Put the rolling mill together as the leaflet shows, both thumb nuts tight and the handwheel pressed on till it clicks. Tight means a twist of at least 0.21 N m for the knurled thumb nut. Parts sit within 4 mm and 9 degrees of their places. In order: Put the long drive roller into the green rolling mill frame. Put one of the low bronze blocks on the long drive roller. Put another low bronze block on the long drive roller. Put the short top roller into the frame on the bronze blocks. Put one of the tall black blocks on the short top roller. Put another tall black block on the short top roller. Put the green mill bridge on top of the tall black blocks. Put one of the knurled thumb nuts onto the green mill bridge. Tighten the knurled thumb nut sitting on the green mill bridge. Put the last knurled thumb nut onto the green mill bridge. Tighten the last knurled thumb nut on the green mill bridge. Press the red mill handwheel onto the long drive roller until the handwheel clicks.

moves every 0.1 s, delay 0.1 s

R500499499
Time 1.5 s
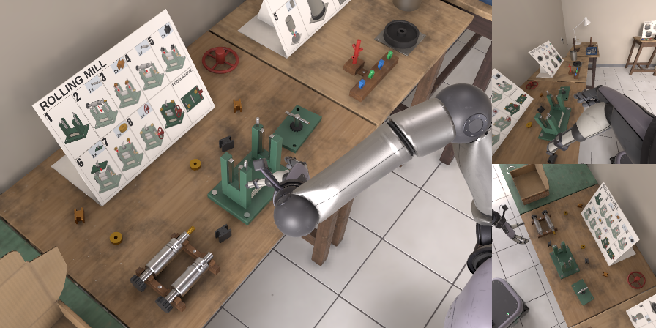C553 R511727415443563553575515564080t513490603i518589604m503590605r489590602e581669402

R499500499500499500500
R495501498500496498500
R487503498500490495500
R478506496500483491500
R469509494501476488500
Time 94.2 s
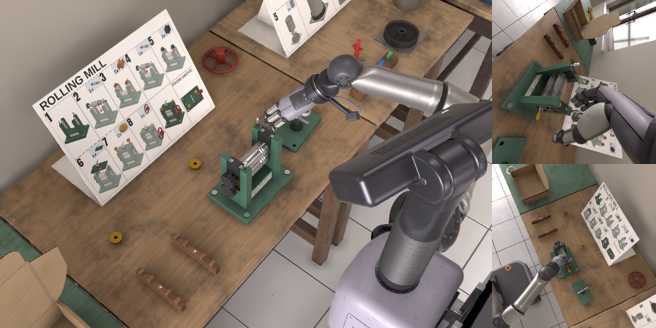C553 R524758474488593536407503463060t512503605i518575606m503576606r490576602e619729447

R521511514493540500500
R520511516493540501500
R517511517494541501500
R515512518495541502500
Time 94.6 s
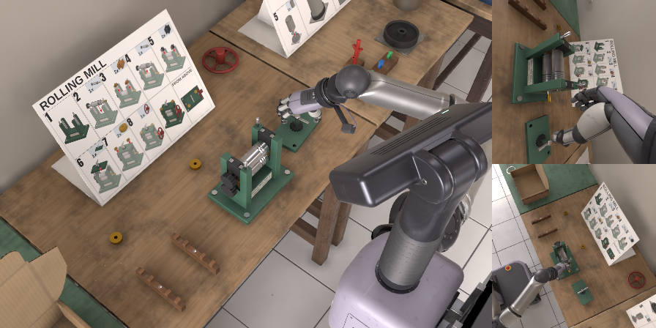C553 R532762479505595530401502511060t512503605i518575606m503576606r490576602e622735444

R512512519495540503500
R509512521495540504500
R506512522495540504500
R504511523496540504500
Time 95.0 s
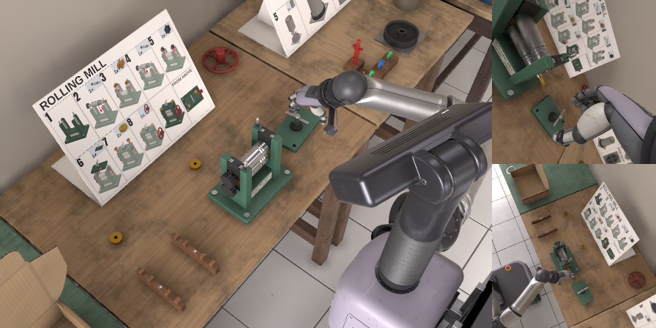C553 R537767486514597518418501558060t512503605i518575606m503576606r490576602e622734445

R501512524497540505500
R498511525498540506500
R496512526499540506500
R494512527499540506500
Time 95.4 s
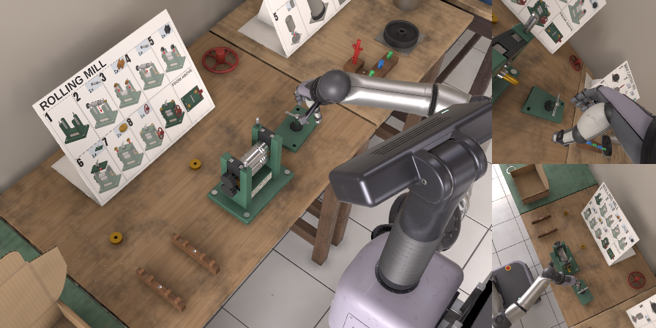C553 R538772496514599504461501592060t512503605i518575606m503576606r490576602e612723451

R493512526500540506500e461478516
R492512525501540506500e458484515
R492513524502540506500
R493514522502540506500
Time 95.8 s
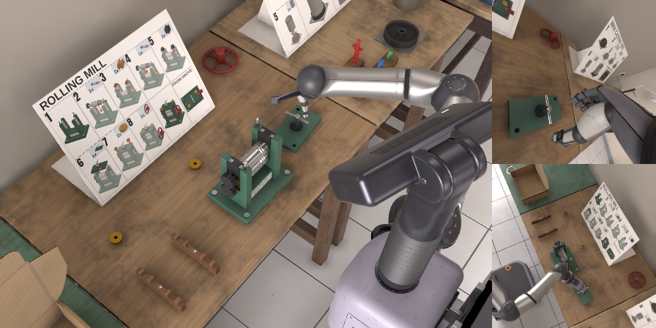C553 R536776504508600499504501600060t512503605i518575606m503576606r490576602e601717455

R495515517503537506500
R496514512503532505500
R498510506502520503500
hold
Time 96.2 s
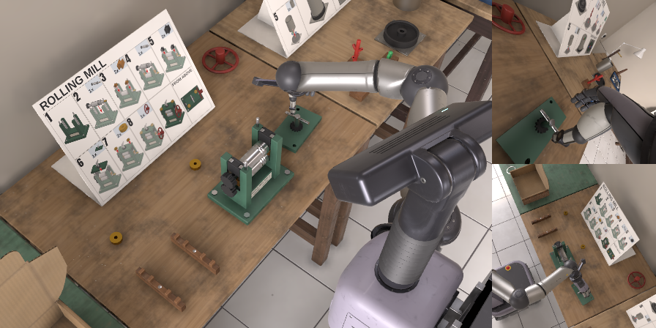C553 R533782511500600499551501586060t512503605i518575606m503576606r490576602e585715458

hold
hold
hold
hold
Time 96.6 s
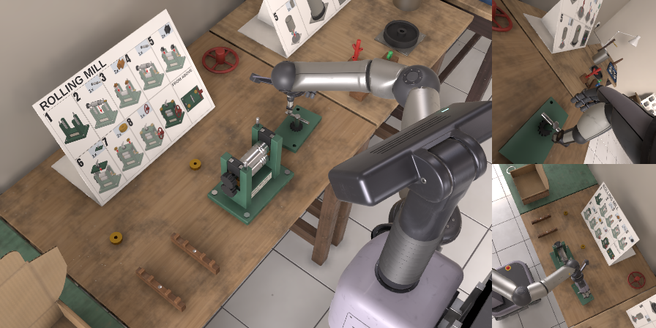C553 R533783512499600500555501584060t512503605i518575606m503576606r490576602e584715458

R499508499
R499518499501501499500
R499527499
R499529499
R499528498
